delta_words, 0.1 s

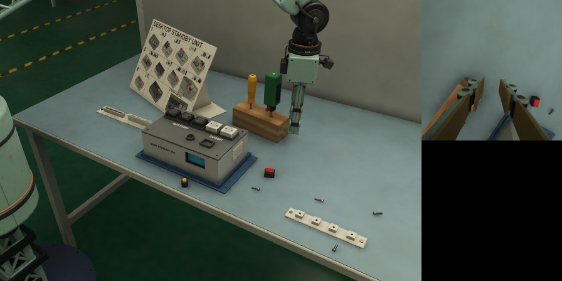R 247 660 1059, -2 100 0, -19 0 -98, 38. Base. Camera 759, -1 56 83, 100 2 0

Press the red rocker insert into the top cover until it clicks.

R right 1 down 9 ccw 1 tipright 1 B500500500
